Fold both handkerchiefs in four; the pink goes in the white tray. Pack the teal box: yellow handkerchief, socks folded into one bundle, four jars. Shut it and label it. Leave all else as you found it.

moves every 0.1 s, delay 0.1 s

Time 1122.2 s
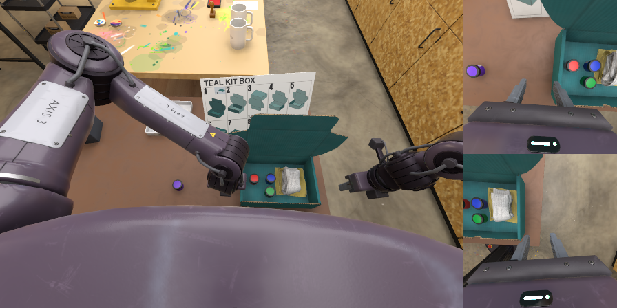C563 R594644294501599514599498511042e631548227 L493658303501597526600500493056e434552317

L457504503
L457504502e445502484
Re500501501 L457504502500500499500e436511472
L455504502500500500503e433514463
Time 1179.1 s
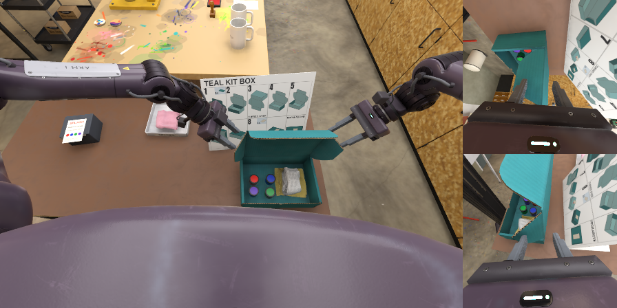C563 R584632330435574485478500598053e624547270 L505631330565575486520501598052e401546303

R490498493 L508499493
R489499494500500500497 L508499494500500500497
R488499495 L509499496e508500506
R489499496500500500495 L509499497500500499496e508499506
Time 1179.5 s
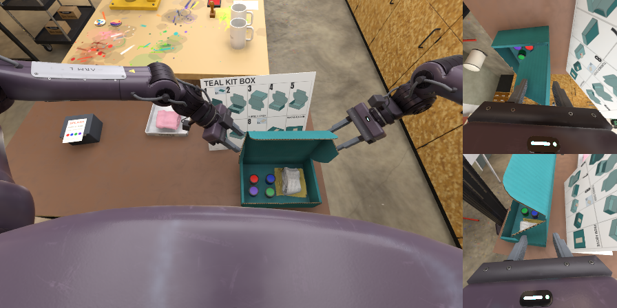C563 R580632328435574485478500598053e625547268 L509631328565575486521501598052e403547305

R490499497 L509499497
R490499497 L508500497
R491499498 L506500498
R492499499 L506499499
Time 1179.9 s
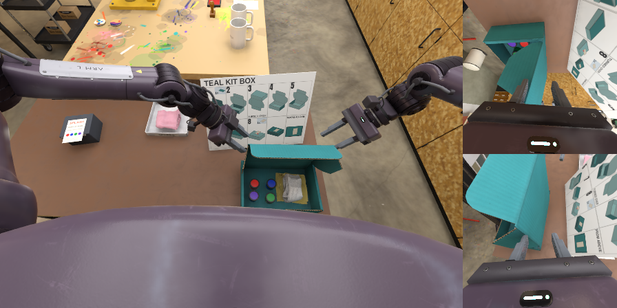C563 R577632327435574485478500598048e625547267 L513631327565575486521501598048e405547306

hold
L504499500501499499500
hold
R494499499
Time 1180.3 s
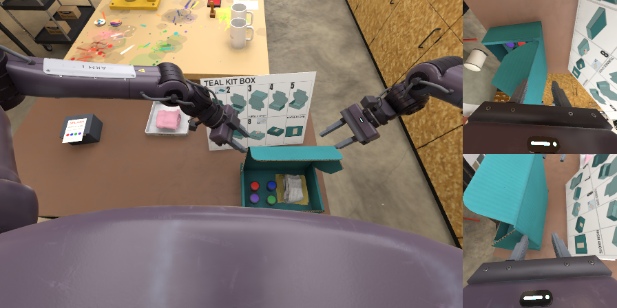C563 R577632327435575485477501597048e625547267 L513631327564575485522501598049e406546306

hold
R495499499 L502499499
R499499499 L499499499
R502499499 L496499499
R505499499 L493499499
R509500498500503502504 L489499499500497498504
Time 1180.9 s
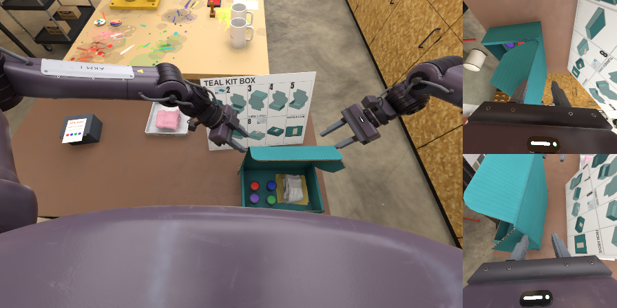C563 R577631327435574485478500597048e625547267 L512631327565574486521500598048e404547305

R514500498500506505500 L483500498500494495500
R518501497499509508508 L480501497499492492508
R519500497499510509500 L479501497499491490500
R519500497499509509504 L479501497499491490507
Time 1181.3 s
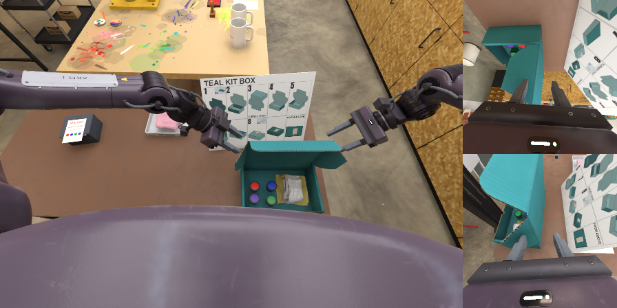C563 R584632327427568491488500599056e627549263 L505632327572568492512500599056e393550297

R519501497499509509500 L479502497499491491500
R516501496499507510505 L483502495499493490505
R508501492500504511500 L492501491500496489500
R502500488500501512505 L499500487500499488505
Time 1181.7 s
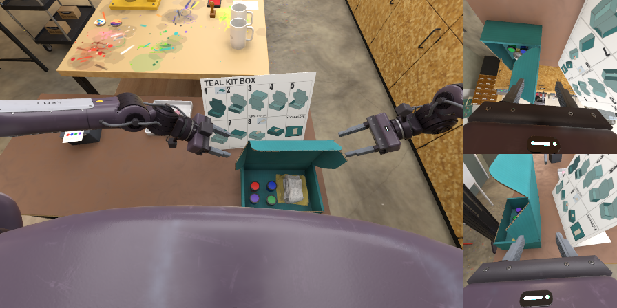C563 R592633326417556499499500600065e627552261 L498632325582557500500500600065e385555287

R500500487500500512500 L501500485500500487500e496510492
R500499490500500510500 L500500487500500489500e498507495
R499499494
hold
